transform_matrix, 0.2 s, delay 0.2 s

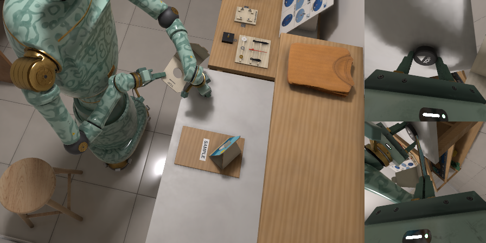R 346 93 884, 59 70 -39, -54 -1 -84, 2. L 538 138 800, 23 28 -93, -76 64 0, 56. Base. Camera 661 -557 2029, -12 38 -92, 94 35 2
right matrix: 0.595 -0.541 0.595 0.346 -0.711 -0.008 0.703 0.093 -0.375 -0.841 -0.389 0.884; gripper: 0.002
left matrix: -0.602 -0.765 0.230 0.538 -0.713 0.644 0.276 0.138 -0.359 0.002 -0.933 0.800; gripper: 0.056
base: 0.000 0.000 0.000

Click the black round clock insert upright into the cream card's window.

right matrix: 0.595 -0.540 0.595 0.346 -0.711 -0.008 0.704 0.093 -0.376 -0.841 -0.389 0.884; gripper: 0.003
left matrix: -0.602 -0.765 0.231 0.537 -0.714 0.644 0.275 0.138 -0.359 0.001 -0.933 0.809; gripper: 0.045
